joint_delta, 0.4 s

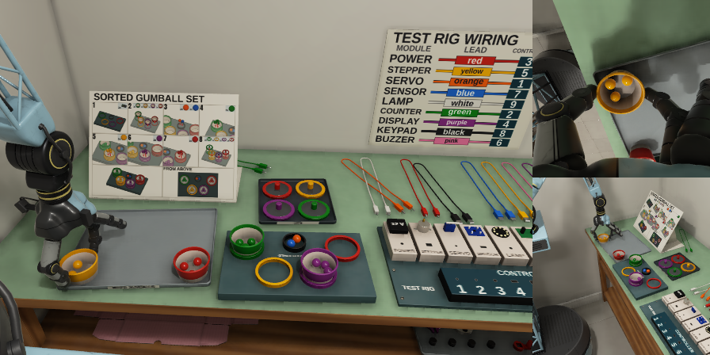R joints -36 46 -15 121 37 18 1, 553 217 43, 0 0 -100, 98 -19 0, 76, tips 0 -51 176, 30 125 157, 0 48 178, -30 125 157. Torso joints 589. Camera -47 -240 679, 84 7 -54, 9 -100 1

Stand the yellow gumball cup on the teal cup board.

R500500500500500500500482t500505500i500498501m500492499r500498502
